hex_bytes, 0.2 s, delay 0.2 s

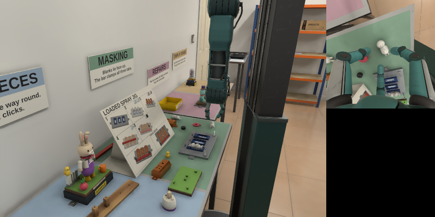R 284 530 1280, 0 100 0, 35 0 -94, 55, tips 0 -36 153, 31 18 152, -31 18 153. Base. Camera 601, 0 36 93, 100 0 0

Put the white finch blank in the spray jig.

8048008EE800800800B1E8008038008027F8800802802800800800800
